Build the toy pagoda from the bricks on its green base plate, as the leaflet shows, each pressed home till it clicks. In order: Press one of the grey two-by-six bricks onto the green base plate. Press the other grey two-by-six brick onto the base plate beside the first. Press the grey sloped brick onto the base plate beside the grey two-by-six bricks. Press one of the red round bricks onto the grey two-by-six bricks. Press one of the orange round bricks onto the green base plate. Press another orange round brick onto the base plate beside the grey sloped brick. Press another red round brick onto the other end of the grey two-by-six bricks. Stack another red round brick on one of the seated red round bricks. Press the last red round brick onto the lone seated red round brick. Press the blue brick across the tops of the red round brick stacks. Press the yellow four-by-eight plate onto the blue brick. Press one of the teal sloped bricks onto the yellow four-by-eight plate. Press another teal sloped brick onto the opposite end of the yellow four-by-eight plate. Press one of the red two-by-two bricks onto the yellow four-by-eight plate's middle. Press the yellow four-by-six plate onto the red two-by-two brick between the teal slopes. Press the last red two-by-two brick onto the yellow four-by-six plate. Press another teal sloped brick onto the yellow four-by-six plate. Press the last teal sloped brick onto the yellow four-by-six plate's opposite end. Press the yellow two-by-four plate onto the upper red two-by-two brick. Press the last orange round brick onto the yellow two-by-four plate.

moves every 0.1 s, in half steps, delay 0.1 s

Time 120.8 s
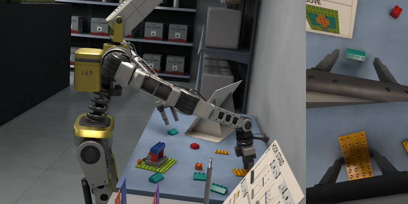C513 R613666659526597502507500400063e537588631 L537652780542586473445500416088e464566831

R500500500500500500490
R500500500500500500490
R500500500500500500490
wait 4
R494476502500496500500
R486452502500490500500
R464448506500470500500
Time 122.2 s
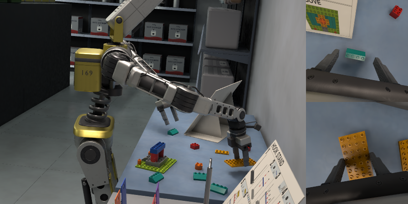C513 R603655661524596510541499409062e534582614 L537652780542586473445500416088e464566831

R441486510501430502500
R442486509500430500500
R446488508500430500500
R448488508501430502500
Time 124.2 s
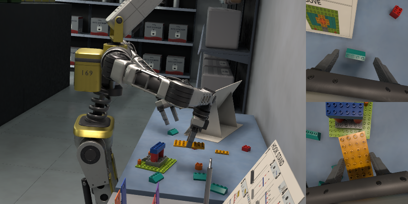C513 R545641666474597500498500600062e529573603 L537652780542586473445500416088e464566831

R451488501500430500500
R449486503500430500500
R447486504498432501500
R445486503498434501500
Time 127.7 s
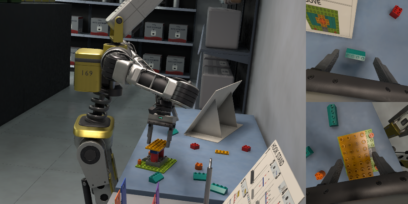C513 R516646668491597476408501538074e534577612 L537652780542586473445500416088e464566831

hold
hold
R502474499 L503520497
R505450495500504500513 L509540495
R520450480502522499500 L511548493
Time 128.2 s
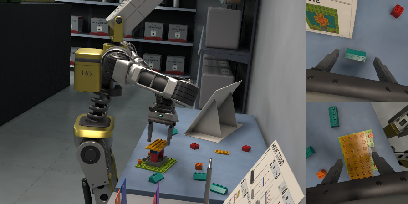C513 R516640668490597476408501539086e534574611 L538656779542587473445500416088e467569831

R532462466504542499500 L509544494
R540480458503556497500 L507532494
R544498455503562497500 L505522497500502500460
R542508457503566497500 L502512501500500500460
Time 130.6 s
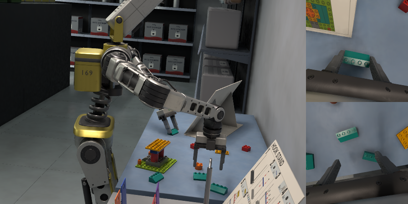C513 R565649620500600503597501475087e507571582 L540664778542586472445500417062e471574830

R544518455496556501500
R538514463496542501500
R526508474498526499500
R513504486498512499500
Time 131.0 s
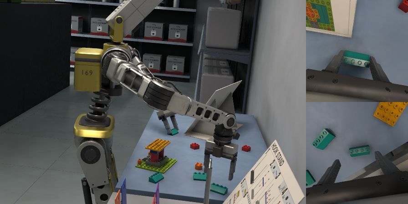C513 R573653612500600500583500445087e510573585 L540664778542586472445500417062e471574830

hold
R500500500500500500500
hold
L500496500
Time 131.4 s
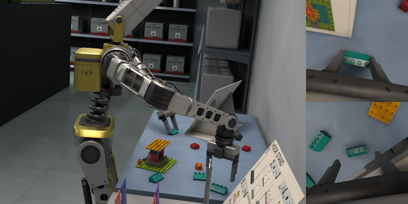C513 R573653612500600500582500443087e511573585 L540664778542586472445500417062e471574830

L501474496
L499452488500502500500
L490442455500510500500
L482444420500520500500
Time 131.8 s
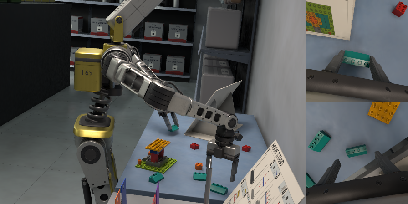C513 R573653612500600500583500444087e511573585 L539655774541586471442500418062e470571830

L478456396501526502500e534512495
L475468386500532500500e555522487
L475476385500536500500
R500500500 L473480385500538500500
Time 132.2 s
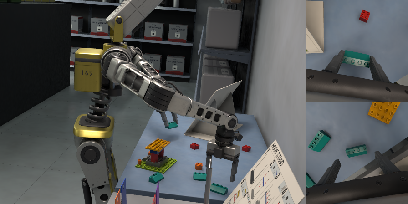C513 R573653612500600500583500444087e511574585 L534648750533587463425500434062e480575828

L474480387500540500500
L474478389500542500500
L475478391498544501500
L475480391498544501500e591524438
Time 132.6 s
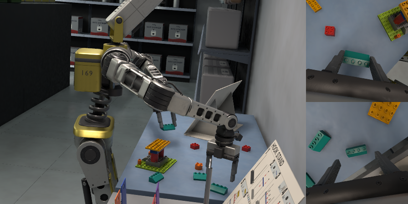C513 R573653612500600500583500444087e511574585 L529643728522587455410500457062e493582822

L475480391500544500500e595518429
L473480391500544500500e590516418
L471480394500542500500e583512409
L473478393500542500500e577506400
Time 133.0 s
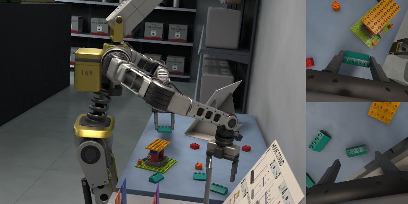C513 R573653612500600500583500444087e511573585 L523639704506587451401500489062e513587806

L473478391498540501500e568502392
L474478389498538501500
L473480391500536500500
L473480393500532500500
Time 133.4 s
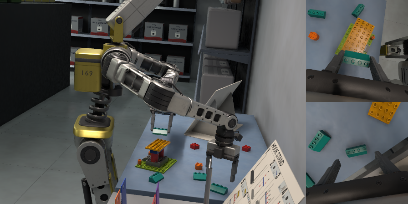C513 R573653612500600500583500444087e511574585 L516634677489587452403500523062e531587776

L477488401498526501500
L481500414498520501500
L485518438498512501500
L491532461500506500500
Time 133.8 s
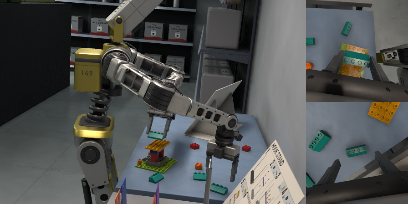C513 R573653612500600500583500444087e511574585 L512634659481587454407500538062e533588756

R500500500 L497534482
L499526496
L501514502
hold
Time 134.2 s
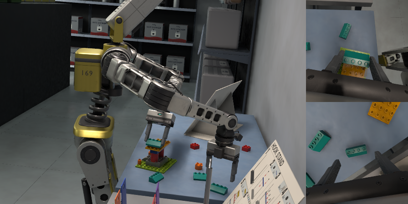C513 R573653612500600500583500444087e511574585 L511640656481587454408500539062e532591753

hold
L500500500
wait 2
L498500499498502501500
L496502499
L498504501
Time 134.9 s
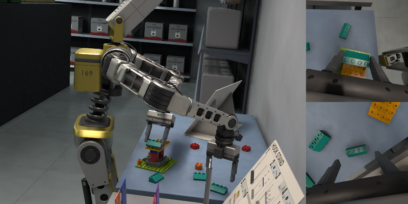C513 R573653612500600500583500444087e511574585 L511640656480586454408500539062e532591754

L500508500
L500514500
L500520500502500499500
L501528502504500499500
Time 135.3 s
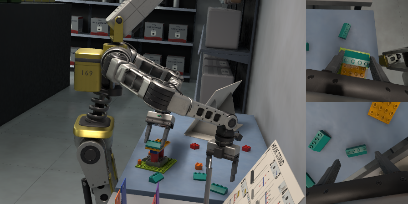C513 R573653612500600500583500444087e511574585 L511641656480586453408500539062e532592754

L501534504
L501534504506500498500
L502538506
L502538506508500500500
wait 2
L501520502504500499500
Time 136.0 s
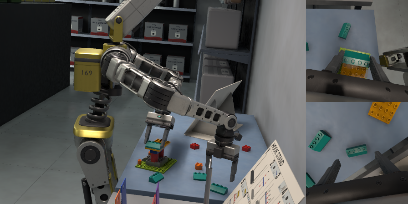C513 R573653612500600500583500444087e511574585 L511642656480586453408500539062e531592754

L500504500500500500512
L501502498
L499496496
hold
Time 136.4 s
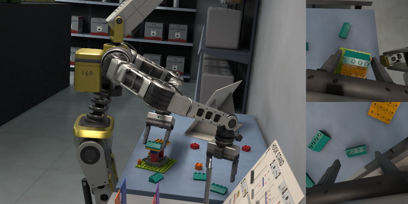C513 R573653612500600500583500444087e510574585 L511642656480586453408500539074e531592754

hold
hold
R498522501 L502474501
R498542501 L506450507500498500481
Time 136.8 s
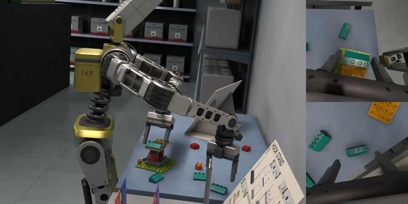C513 R573653612500600500583500444087e510574585 L511642656480586453408500539074e531592754

R498550501 L525450532504492499500
R500546500 L545466560510482497500
R500536500 L561490579514472496500
R500524500500498500460 L570514589517466495500
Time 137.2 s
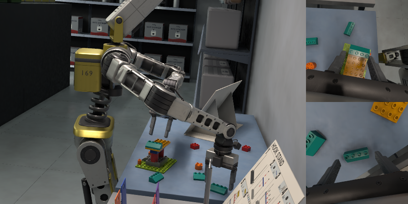C513 R573663612500600500583500444087e512578587 L518632665486588455405500530055e534585764

R500512500500498500460 L570528591520460497500
R498504501500500500460 L568532589522458498500
R498500501500500500490 L565532588525456500500
R500500500500500500490 L565532588525454500500
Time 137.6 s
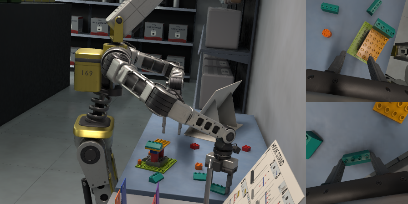C513 R573665612500600500583500444062e512579587 L533638685500595467400500500055e532582776

R500500500500500500490 L563534589523456502500
L561534589522456506500
L561532589521456507500e493488527
L564532590521460507500e492490525
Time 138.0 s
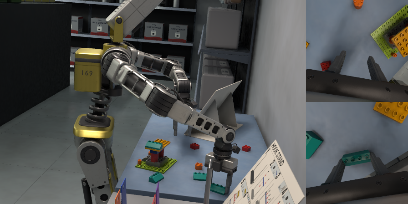C513 R573665612500600500583500444062e512579587 L547645705505599485406499466055e530581784

L563530589519464507500
L558530584515468508500
L544524565510478506500
L529516544505488503500
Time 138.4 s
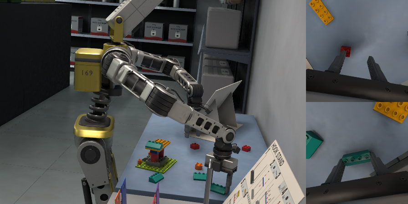C513 R573665612500600500583500444062e512579587 L560651723501600498418500443055e528581788

L514506521
hold
hold
hold
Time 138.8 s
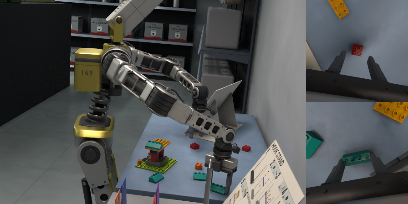C513 R573665612500600500583500444062e512579587 L563653727500600500420500440055e528581788

R497476505500498500500
R491452511500490500500
R479446529500470500500
R465454547500450500500
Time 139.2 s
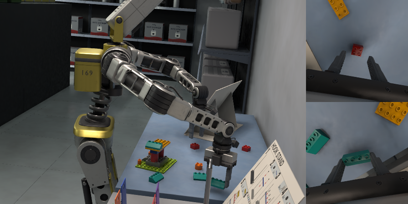C513 R571659614500600500586500450062e511577586 L563653727500600500420500440055e528581788

R460466552498438501500e491480490
R460476552500434500500e497484495
R461480548501434502500
R463482545501434502500
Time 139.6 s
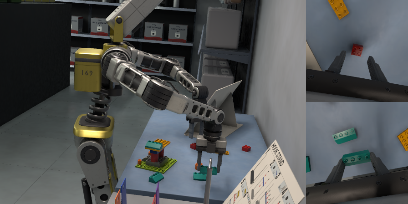C513 R563652625501600500600499494062e509572583 L563653727500600500420500440055e528581788

R466484544500432500500
R468484544500432500500
R468484542500432500500
R470486541501432502500
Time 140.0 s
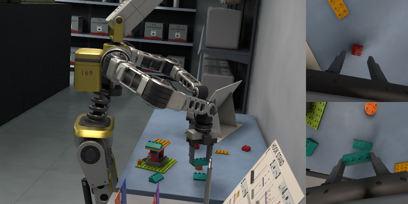C513 R554647636501600500586500550062e509571583 L563653727500600500420500440055e528581788

R469486539501432502500
R469486539500432500500e512490507
R471486539500432500500
R471484539500432500500
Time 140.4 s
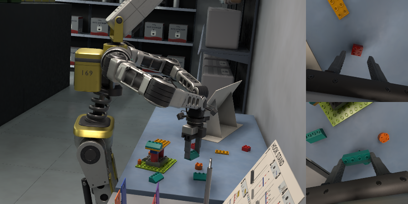C513 R548644644500600500550500587062e512570585 L563653727500600500420500440055e528581788

R469486539500432500500
R469486539500432500500
R469486539501432502500
R469484539501434502500
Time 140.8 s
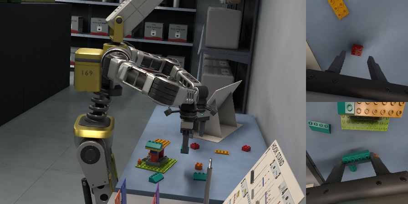C513 R541641653500600500499500600062e515570588 L563653727500600500420500440055e528581788

R468484542500434500500
R468484542500432500500e527492522
R466484544500432500500e533486528
R465484547501434502500e534492534 L500502500
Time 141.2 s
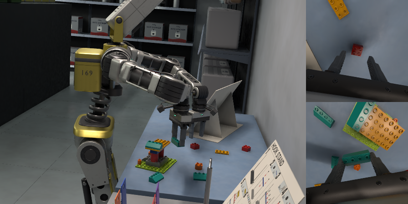C513 R534637662500600500450500587062e521568593 L563653727500600500420500440055e528581788

R464482549501434502500e536494540
R460484550500436500500
R460490550500444500500
R463498547500454500500 L500500500
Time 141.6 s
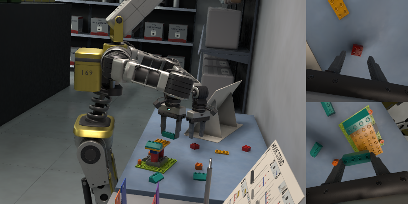C513 R525634673500600500416500554062e529567602 L563653727500600500420500440055e528581788

R471514539502468499500
R478528527502482499500
R489530513500492500500
R497526505
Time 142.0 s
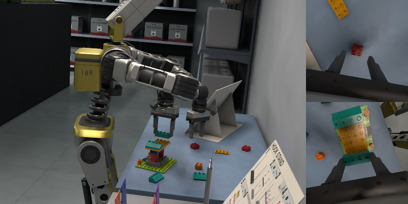C513 R521639680500600500408500539062e534571610 L563653727500600500420500440055e528581788

R500516500
hold
hold
hold
hold
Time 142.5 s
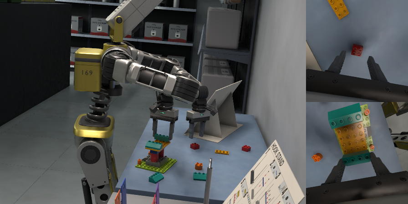C513 R520641680500600500408500539062e534572610 L563653727500600500420500440055e528581788

R502502501
R504504501
R502506501500498500500
R500508500
R500512500
